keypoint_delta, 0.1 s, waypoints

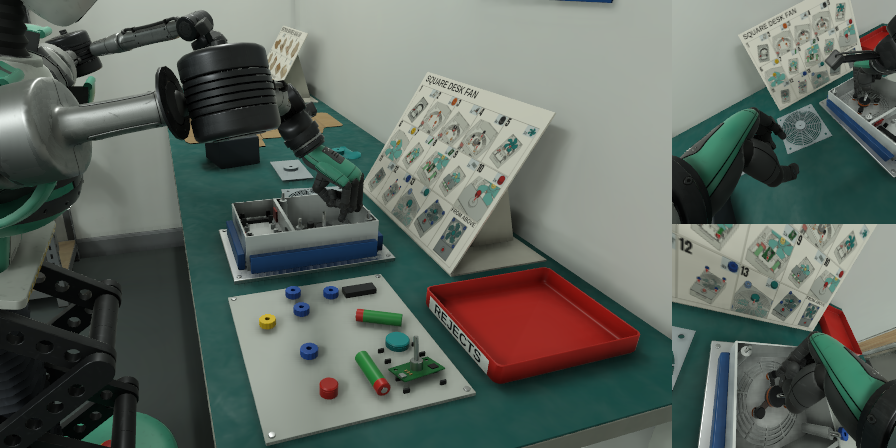R 16 384 876, -1 100 0, 97 1 -23, 0, tips 21 44 80, 17 48 125, 6 43 74, -10 41 66, -22 39 60. L -171 263 1100, 6 95 -29, -98 0 -22, 28, tips 15 -17 124, 15 -76 125, 7 -44 74, -10 -40 66, -21 -39 60. Base. Camera 433, 1 42 91, 100 -2 0

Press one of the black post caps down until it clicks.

R501501500500501500500501500t500500500i500499500m500500501r500499501l500500500 L500500499496500498504500502t500500500i500499500m500500499r500500500l500500500 B500500500
